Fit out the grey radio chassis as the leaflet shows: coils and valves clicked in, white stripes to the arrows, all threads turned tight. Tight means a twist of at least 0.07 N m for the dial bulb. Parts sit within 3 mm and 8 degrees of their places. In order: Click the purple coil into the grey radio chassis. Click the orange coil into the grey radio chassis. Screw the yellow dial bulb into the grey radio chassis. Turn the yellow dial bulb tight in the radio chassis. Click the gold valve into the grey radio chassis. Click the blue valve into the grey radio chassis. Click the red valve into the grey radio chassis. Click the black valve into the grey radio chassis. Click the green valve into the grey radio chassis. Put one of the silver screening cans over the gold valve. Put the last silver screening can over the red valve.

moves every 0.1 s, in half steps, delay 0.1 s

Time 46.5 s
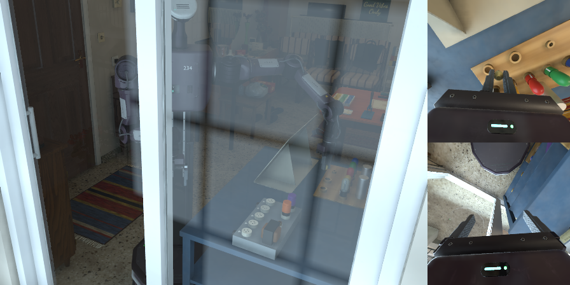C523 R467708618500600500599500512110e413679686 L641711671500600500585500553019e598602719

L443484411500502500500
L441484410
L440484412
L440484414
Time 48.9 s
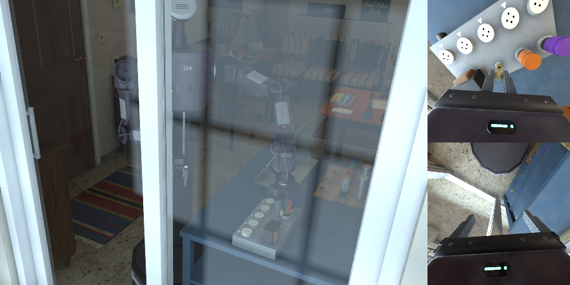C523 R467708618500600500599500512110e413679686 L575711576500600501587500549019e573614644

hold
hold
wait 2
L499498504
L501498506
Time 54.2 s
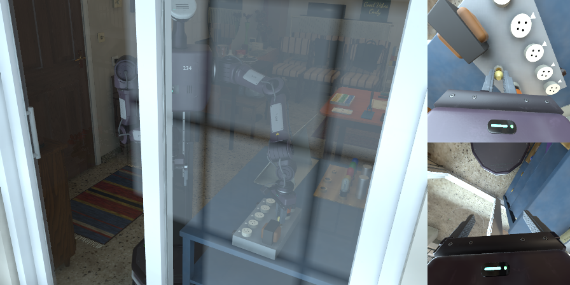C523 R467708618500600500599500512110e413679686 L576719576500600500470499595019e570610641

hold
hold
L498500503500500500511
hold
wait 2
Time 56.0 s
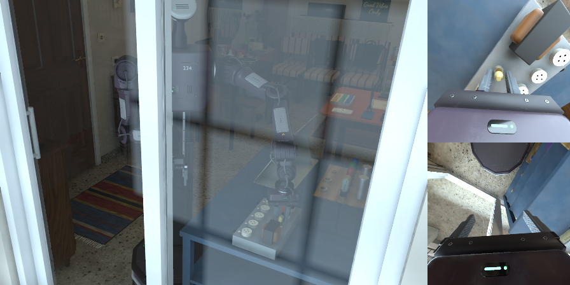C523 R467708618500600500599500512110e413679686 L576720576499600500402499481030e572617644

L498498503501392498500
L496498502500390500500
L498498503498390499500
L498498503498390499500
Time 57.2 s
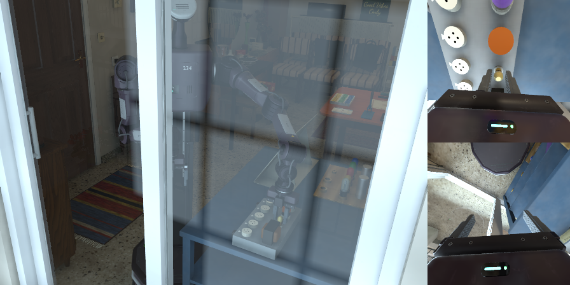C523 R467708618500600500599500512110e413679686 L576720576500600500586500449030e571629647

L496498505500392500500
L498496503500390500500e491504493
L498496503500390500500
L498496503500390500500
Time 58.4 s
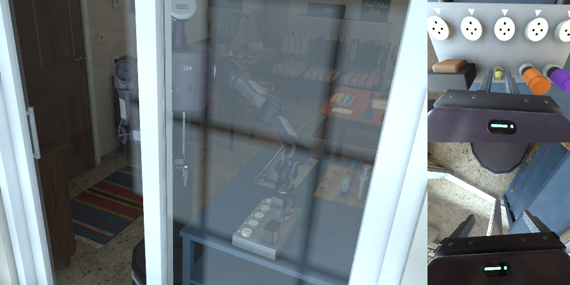C523 R467708618500600500599500512110e413679686 L576720576500600501554499584020e569633647

hold
hold
L498496503498508499493
L498496503498548499504
L498496503500588500500
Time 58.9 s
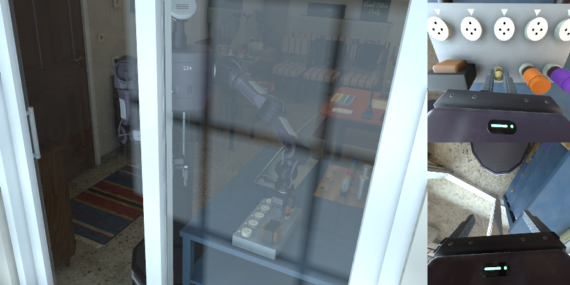C523 R467708618500600500599500512110e413679686 L576720576500600501555500584019e569633647

L498496503500606500500
L498496503500608500500
L498496503500610500500
L498496503500610500500
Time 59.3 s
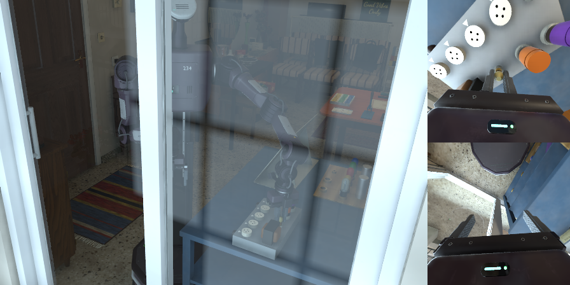C523 R467708618500600500599500512110e413679686 L576720576500600501597500523019e570631647

L498496503500610500500
L498496503499610502500
L498496503499610502500e501480493
L498496503500610500500
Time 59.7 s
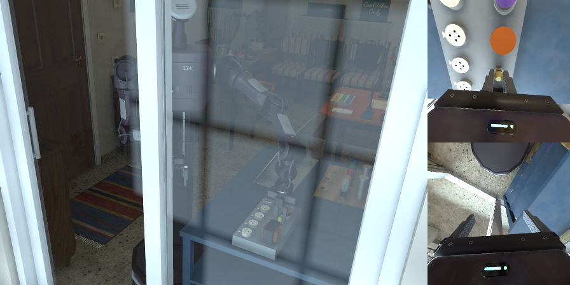C523 R467708618500600500599500512110e413679686 L575720576500600500582500443019e571628647

L498496503501608498500
L498496503500608500500
L498496503500610500500
L498496503500610500500
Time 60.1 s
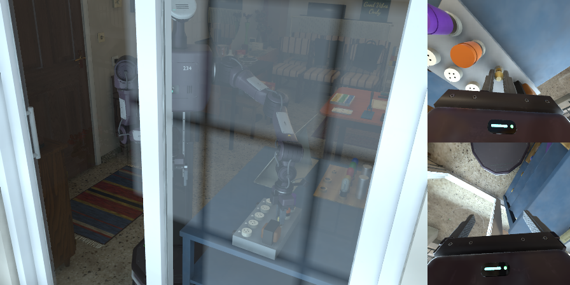C523 R467708618500600500599500512110e413679686 L575720576500600500513500401019e572625646

L498496503500610500500
L498496503500610500500
L498496503500608500500
L498494503498610499500
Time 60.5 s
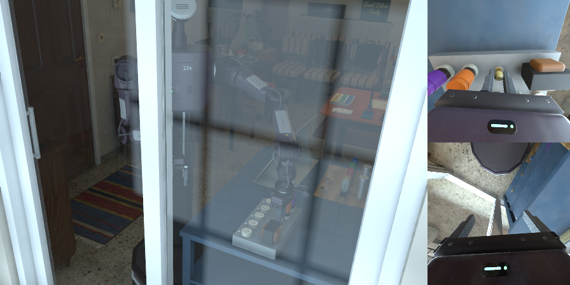C523 R467708618500600500599500512110e413679686 L575720576499600500435500424019e572622645

L498494503498610499500
L498494503500610500500
L498494503500610500500
L498494503498608499500
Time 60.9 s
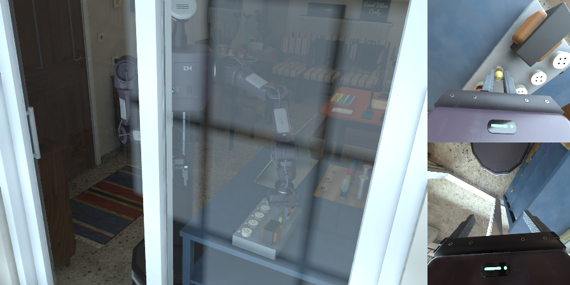C523 R467708618500600500599500512110e413679686 L575720576499600500400499498019e572618644

L498494503498610499500e491474488
L498494503500610500500
L498494503500608500500
L498494503498600499500
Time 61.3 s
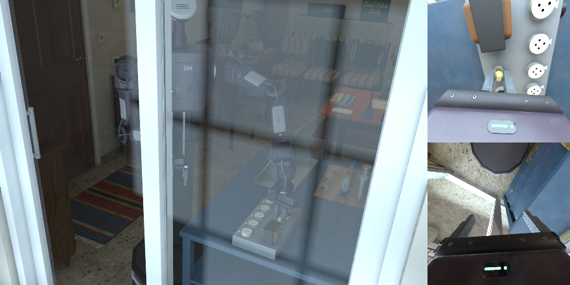C523 R467708618500600500599500512110e413679686 L576720576499600500432499573019e571613642

L498494503498564499500
L498494503500522500500
hold
hold
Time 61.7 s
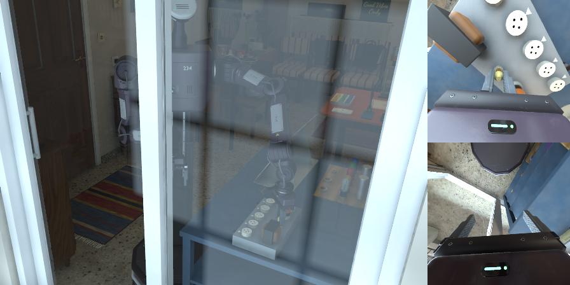C523 R467708618500600500599500512110e413679686 L576720576500600500474500597019e570610641

hold
hold
L498492503
hold
hold
L496490505500500500511
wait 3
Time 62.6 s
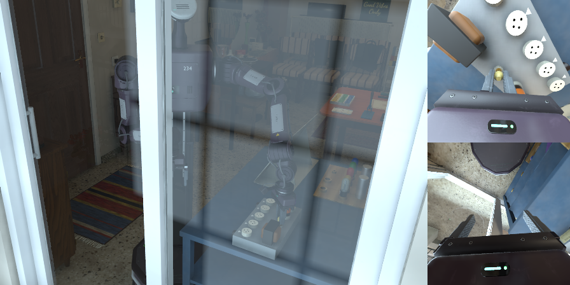C523 R467708618500600500599500512110e413679686 L576720576500600500474499597019e570610641

hold
L499502502
L499502502500474500500
L499498502500430500500
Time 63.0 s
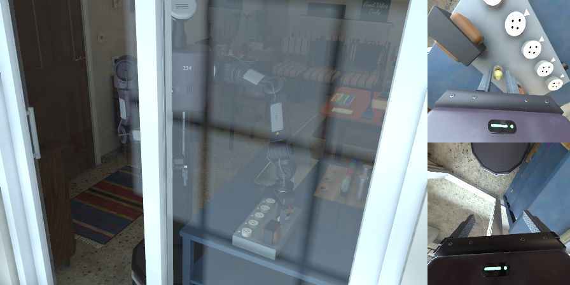C523 R467708618500600500599500512110e413679686 L575719577500600500474500597030e570610641

L498496503500400500500
L498498506501392498500
L498498503501392498500
L499498502498392499500
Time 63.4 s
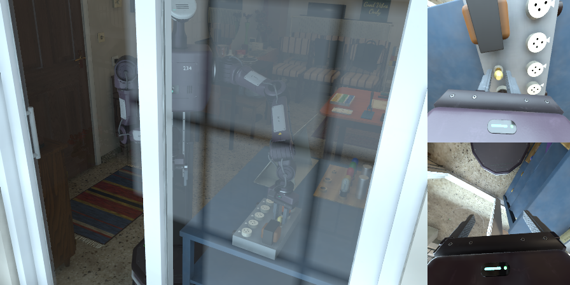C523 R467708618500600500599500512110e413679686 L575719577499600501420499560030e571614642

L498498503498390499500
L499498504500390500500
L498498503500390500500
L496498502500390500500
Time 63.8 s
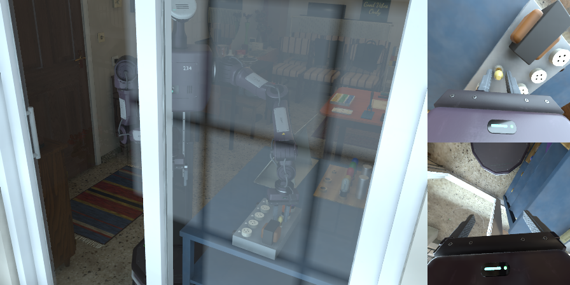C523 R467708618500600500599500512110e413679686 L576719576500600500402500481030e572618644

L498496503500392500500
L498496503500392500500
L498498503501390498500
L498498503501390498500
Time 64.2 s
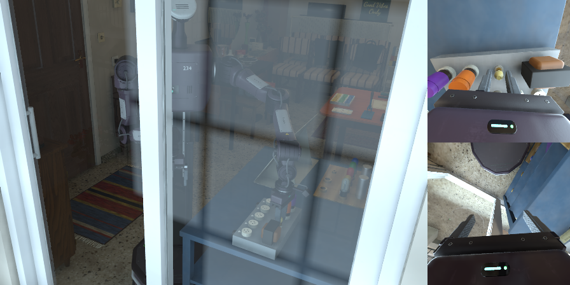C523 R467708618500600500599500512110e413679686 L575719576500600499448499414030e572622645

L496498502500392500500
L496498505500392500500
L498498503500390500500
L498496503500390500500
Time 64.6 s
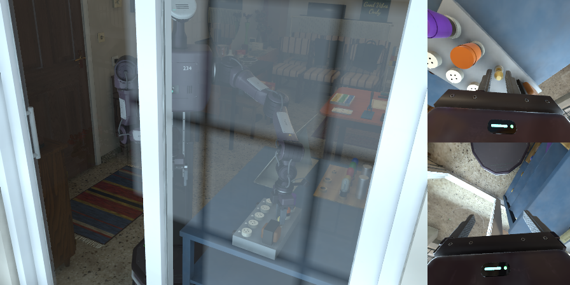C523 R467708618500600500599500512110e413679686 L575719576500600500529500404030e572626646

L496498505500390500500
L498498503500390500500
L498498503500392500500
L496496502500392500500e491504493
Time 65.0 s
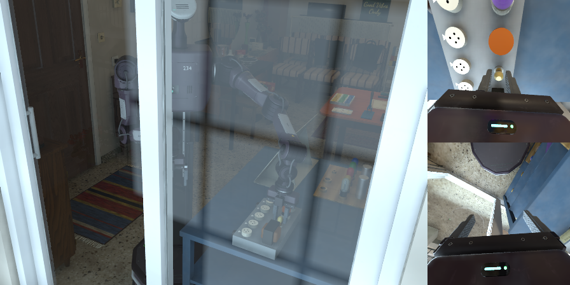C523 R467708618500600500599500512110e413679686 L576719577500600500591500458030e571629647

L498496503501390498500
L499496502501390498500
L496498505500390500500
L496498505498390499500
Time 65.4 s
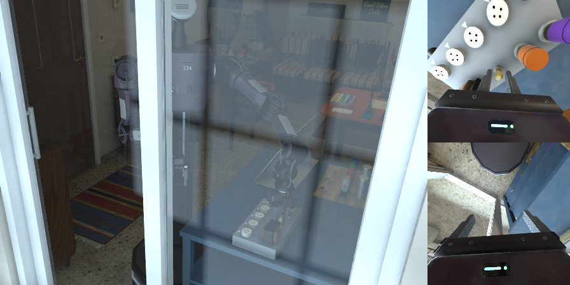C523 R467708618500600500599500512110e413679686 L576719576500600501592500539030e570631647

L498498503498416499500
L496498502500460500500
hold
hold
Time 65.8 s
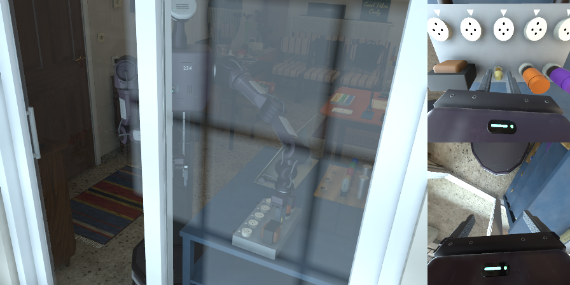C523 R467708618500600500599500512110e413679686 L575719576500600500555500583030e569633648

L499496504500500500484
hold
hold
hold
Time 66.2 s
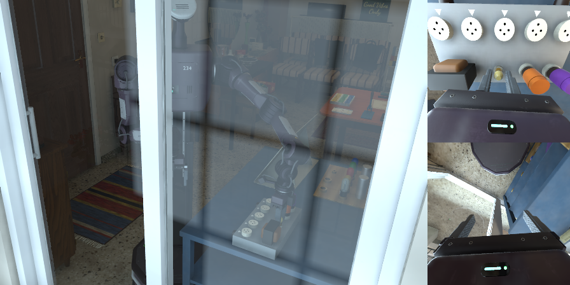C523 R467708618500600500599500512110e413679686 L575719576500600501554499584030e569633647

hold
hold
L498498503498526499500
L498498503500570500493
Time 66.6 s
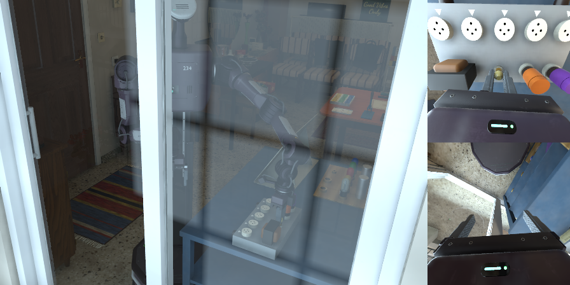C523 R467708618500600500599500512110e413679686 L575719576500600501554499584019e569633647

L498498503500600500504
L498498503500608500500
L498498503500610500500
L498498503500610500500
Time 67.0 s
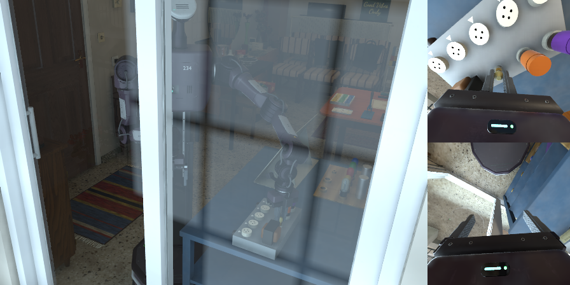C523 R467708618500600500599500512110e413679686 L575719576500600500594500533019e570631647

L498496503500610500500
L498496503500608500500
L498496503500610500500
L498496503500610500500e497480488
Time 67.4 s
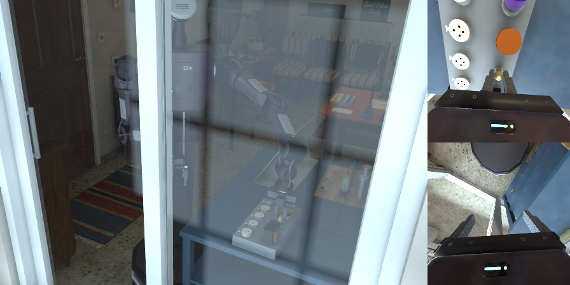C523 R467708618500600500599500512110e413679686 L576719576500600500588500452019e571629647

L498496503500608500500
L498496503500610500500
L498496503500610500500
L496496505500610500500
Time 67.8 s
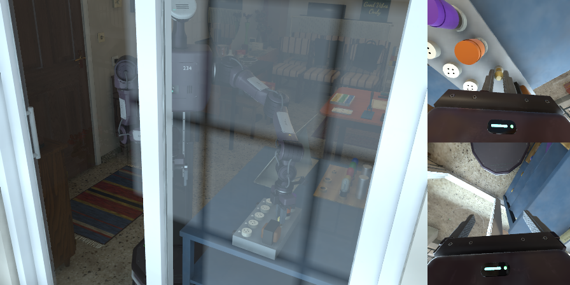C523 R467708618500600500599500512110e413679686 L576719576500600500523500403019e572625646

L496496505500610500500
L496496505500610500500
L496496505501608498500
L496496505501608498500
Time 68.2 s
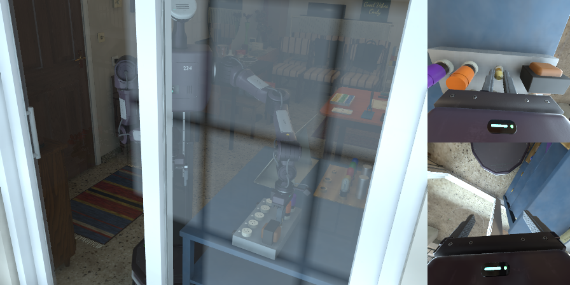C523 R467708618500600500599500512110e413679686 L576720576500600499443499418019e573622646

L496496505500610500500
L496496505500610500500
L496496505501610498500
L496496505501610498500
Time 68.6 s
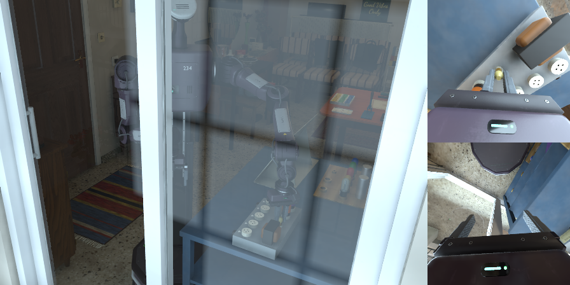C523 R467708618500600500599500512110e413679686 L575720576499600499401499487019e572618644

L496496505500610500500e488474486
L496496505500610500500
L496496505501604498500
L498494503500596500500
